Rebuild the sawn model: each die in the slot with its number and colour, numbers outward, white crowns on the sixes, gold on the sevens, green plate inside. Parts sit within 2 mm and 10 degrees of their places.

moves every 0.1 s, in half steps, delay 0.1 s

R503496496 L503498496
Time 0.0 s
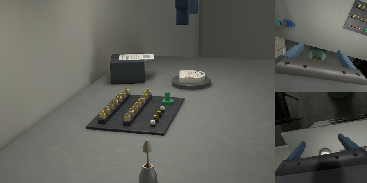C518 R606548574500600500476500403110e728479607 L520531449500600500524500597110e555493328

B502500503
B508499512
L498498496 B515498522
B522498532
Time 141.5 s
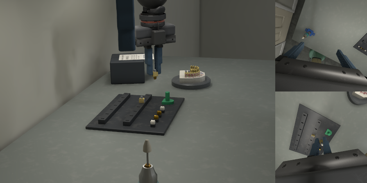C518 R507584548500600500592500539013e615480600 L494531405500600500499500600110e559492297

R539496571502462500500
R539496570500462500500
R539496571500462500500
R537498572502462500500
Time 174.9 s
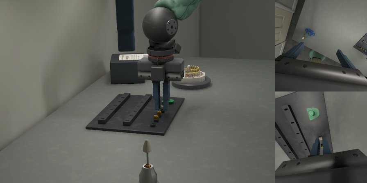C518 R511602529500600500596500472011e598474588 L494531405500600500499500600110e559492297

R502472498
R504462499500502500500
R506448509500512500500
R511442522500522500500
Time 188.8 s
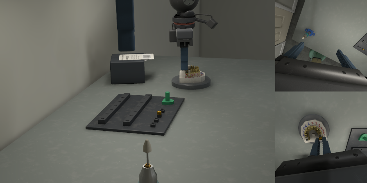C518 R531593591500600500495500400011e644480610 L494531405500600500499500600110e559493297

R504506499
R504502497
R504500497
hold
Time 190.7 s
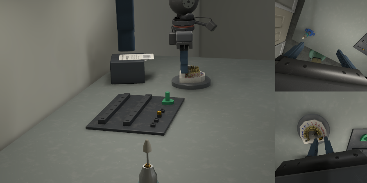C518 R531595591500600500495500400016e643481610 L494531405500600500499500600110e559493297

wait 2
R504490499
R504482499
R500476488500496500500
R494472471500492500500
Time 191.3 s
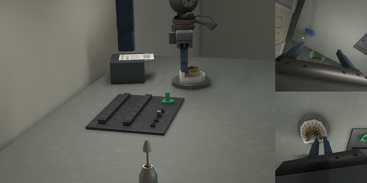C518 R531594592500600500495500400016e644481610 L494531405500600500499500600110e559493297

R488476453500484500505
R486486444500472500500
R483492438500464500509
R483496436500462500500e445492483
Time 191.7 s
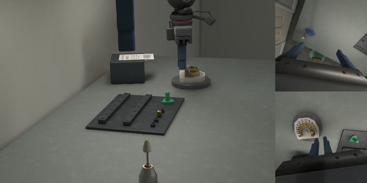C518 R528590583500600500507500400021e640479609 L494531405500600500499500600110e559493297

R485496436500464500503e443488479
R485496436500464500500e445490479
R483494436500462502500e442492477
R483496436498462502500e444492477
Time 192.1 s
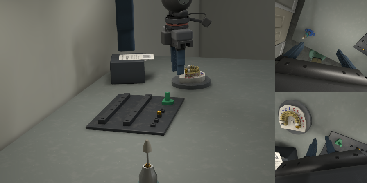C518 R524590569501600500535500406028e632476606 L494531405500600500499500600110e559493297

R483496436498462500500e439492474
R483496438500464500500e439494474
R480496435500462500500
R483496436500462500500
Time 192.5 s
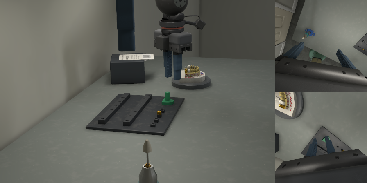C518 R520590556500600500560500420028e622474601 L494531405500600500499500600110e559492297

R483496436500462502500
R483494436498462502500
R483496436498464500500
R483498436500464500500
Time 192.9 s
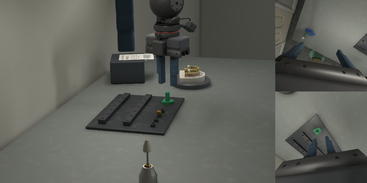C518 R515590542500600500580500440028e613472596 L494531405500600500499500600110e559492297

R483502440500466500500
R487504448500468500500
R489508455500474500500
R490512461500482502500
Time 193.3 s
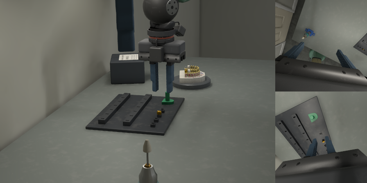C518 R512591531500600500592500460028e603471590 L494531405500600500499500600110e559492297

R494516473498488502500
R499514486
R501510496500498500500
hold
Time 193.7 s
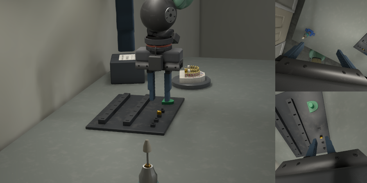C518 R509595524500600500596500472028e598472587 L494531405500600500499500600110e559492297

hold
hold
R504508499
R504522499500502500492
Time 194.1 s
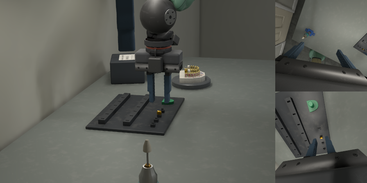C518 R509595524500600500596500472028e597472587 L494531405500600500499500600110e559492297

R504528499
R502524498
R502516498
R504508497
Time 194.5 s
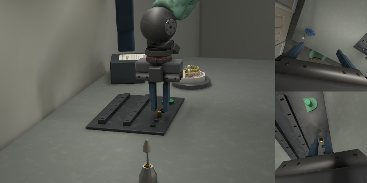C518 R509602524500600500596500472020e595474586 L494531405500600500499500600110e559492297

R504502499
hold
R502496500500500500480
hold
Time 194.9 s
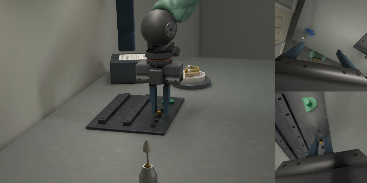C518 R510603524500600500596500471020e594475586 L494531405500600500499500600110e559492297

hold
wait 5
R502494498
R502490498
R502486498
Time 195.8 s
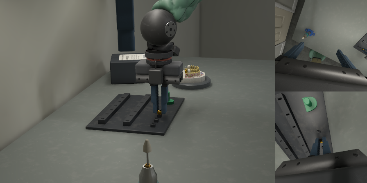C518 R509603524500600500596500471011e594475586 L494531405500600500499500600110e559492297

R504482499
R504474499
R502464500500498500500
R504450507500490500500
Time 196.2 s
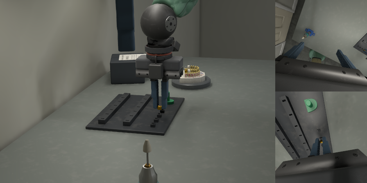C518 R510599524500600500596500472011e596474587 L494531405500600500499500600110e559492297

R508442519500480500500
R513450534500472500500
R518464545502466500500
R517478554502464500500
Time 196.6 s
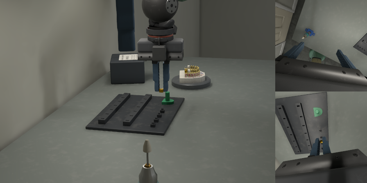C518 R511589528500600499599500485011e604473591 L494531405500600500499500600110e559492297

R518488556500464500500
R518492558500464500500
R520496555502464500500
R520496555502464500500
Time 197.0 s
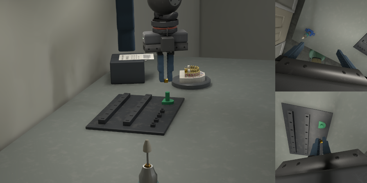C518 R514587540500600499599500512011e614479600 L494531405500600500499500600110e559492297

R520496557500464500500
R520496557500464500500
R518496558502464500500
R518496558502464500500
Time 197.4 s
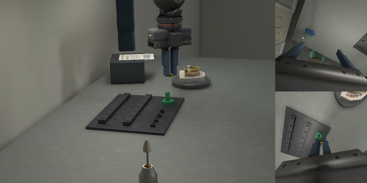C518 R519587554500600499591500542011e624486607 L494531405500600500499500600110e559492297

R518496558500464500500
R520496557500464500500
R520496557502464500500
R520496555502464500500
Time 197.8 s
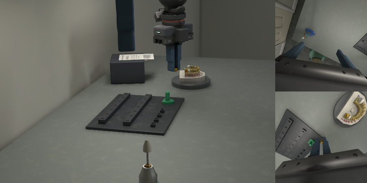C518 R522587566500600499578500563011e634494613 L494531405500600500499500600110e559492297

R520496557500464500500
R520496555500466500500
R520496557502464500500
R520496557502464500500
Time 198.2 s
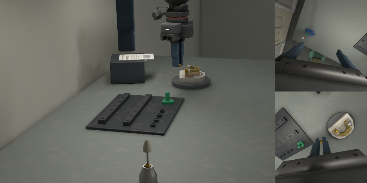C518 R526587580500600500556500583011e644504617 L494531405500600500499500600110e559492297

R520496557500464500500
R520498555500466500500
R521500553500466500500
R520502549502470500500
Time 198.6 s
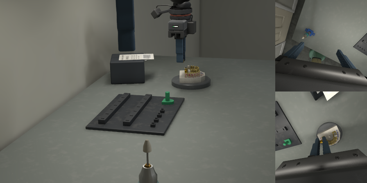C518 R529587593500600499532500595011e652516620 L494531405500600500499500600110e559493297

R520504545502474500500
R516508538500480500500
R512514530500486500500
R510514518
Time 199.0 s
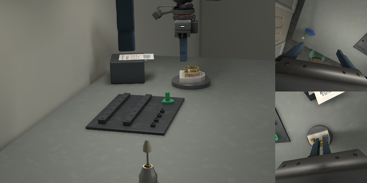C518 R532589602500600499514501599011e657528621 L494531405500600500499500600110e559493297

R507510505
R506504499
hold
hold
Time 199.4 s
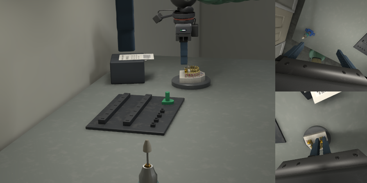C518 R532592604500600500512500599011e658530621 L494531405500600500499500600110e559493297

hold
R506498499
R506502499500500502500
R505506497
R504506497
R504506499
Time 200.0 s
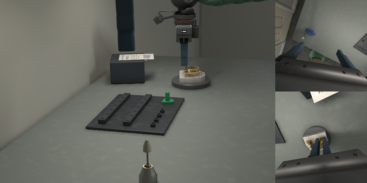C518 R533593604500600500512500599011e659532621 L494531405500600500499500600110e559493297

R506506499
R506504499
hold
hold
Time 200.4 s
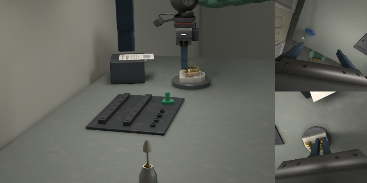C518 R532595604500600500512500599011e659531621 L494531405500600500499500600110e559493297

hold
R506498499500500500510
R505498497500500500505
hold
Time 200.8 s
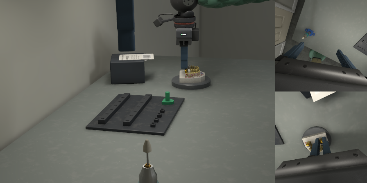C518 R533595604500600500512500599011e658531621 L494531405500600500499500600110e559493297

R504496499
hold
hold
R505490497
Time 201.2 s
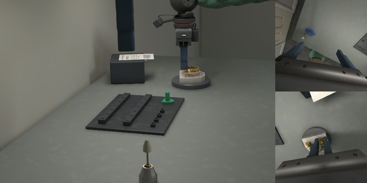C518 R532596604500600500513500599016e658531621 L494531405500600500499500600110e559493297

R506482499
R504474491
R499468476500504500500
R490472451500512500508
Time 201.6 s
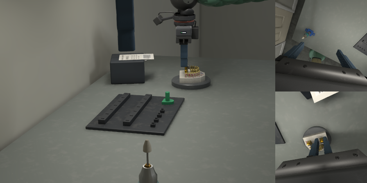C518 R532594604500600500513500599016e658531621 L494531405500600500499500600110e559493297

R483484426500524500500e442382487
R477492411500532500512e428382480
R476496403500536500500
R474496403500536500500
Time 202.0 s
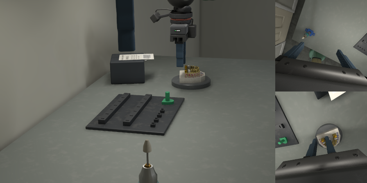C518 R528590589500600500528500596028e650513620 L494531405500600500499500600110e559493297

R476496403500536500500
R476496403498536500500
R477496407498534500500
R476500415498532502500
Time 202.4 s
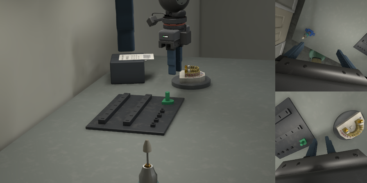C518 R522590568500600501553499585028e634495613 L494531405500600500499500600110e559493297

R480504424500528502500
R485510440500522500500
R489514455498514500500
R494516473498508500500
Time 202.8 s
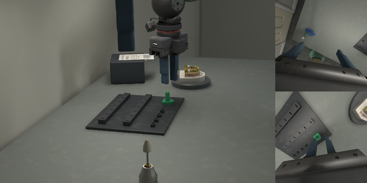C518 R517592552500600501569499572028e621485605 L494531405500600500499500600110e559492297

R500514488
R502506498500502502500
hold
hold
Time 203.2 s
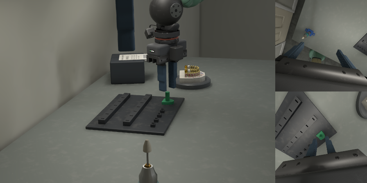C518 R516595549500600500572500569028e617484603 L494531405500600500499500600110e559492297

hold
hold
R502504498
R502510500500500498492
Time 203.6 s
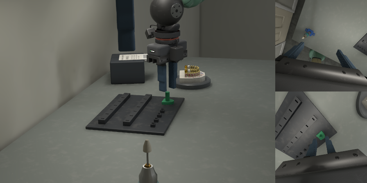C518 R516595549500600500572500569028e617484603 L494531405500600500499500600110e559492297

R502512500
R502510500
R504506497
R504504497
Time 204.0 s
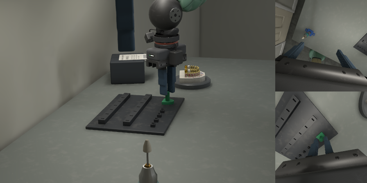C518 R516598549501600500572500569020e615485603 L494531405500600500499500600110e559492297

hold
hold
R502496500500500500480
hold
